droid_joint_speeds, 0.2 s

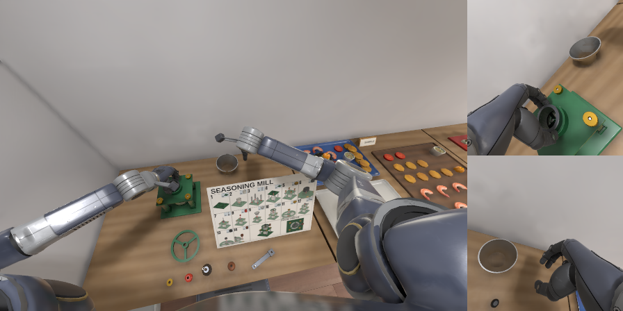R joints 35 57 -83 100 22 -93 76, 524 -139 222, 0 0 -100, 93 -36 0, 32, tips 15 23 124, 24 70 125, 6 70 126, -10 40 66, -21 39 60. L joints 65 69 -113 108 34 -49 49, 463 193 158, 0 1 -100, -97 26 0, 49, tips 15 -13 124, 24 -77 125, 6 -77 125, -10 -42 56, -22 -42 51. Torso joints 767. Base. Camera 109 -12 762, 61 -10 -79, -17 -99 0

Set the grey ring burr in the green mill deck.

[0.00, 0.00, 0.00, 0.00, 0.00, 0.00, 0.00, 0.67, 0.000, 0.000, 0.000, 0.000, 0.000, 0.000, 0.000, 0.000, 0.000, 0.000, 0.000, 0.000, 0.000, 0.000, 0.000, 0.00, -0.04, -0.03, -0.04, -0.05, 0.02, 0.00, 0.65, 0.000, 0.000, 0.000, 0.000, 0.000, 0.000, 0.000, 0.000, 0.000, 0.000, 0.000, 0.000, 0.000, 0.000, 0.000, 0.000, 0.000, 0.000, 0.00]
